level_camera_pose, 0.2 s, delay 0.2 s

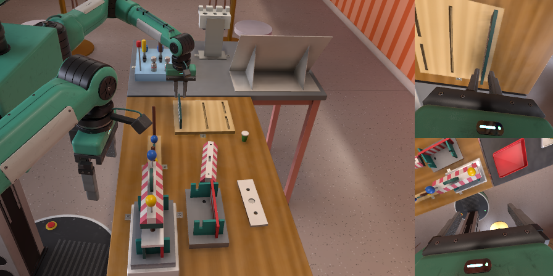R -172 532 525, 0 100 0, -8 0 -100, 110. L -53 800 1236, -1 100 0, -100 -1 -10, 21. Base. Camera 890, 4 63 77, 100 -7 0
R457633381500600500492500400110 L487700559499600500400499490021 B500500500

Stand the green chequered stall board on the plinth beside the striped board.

L487701559499600500400499490021
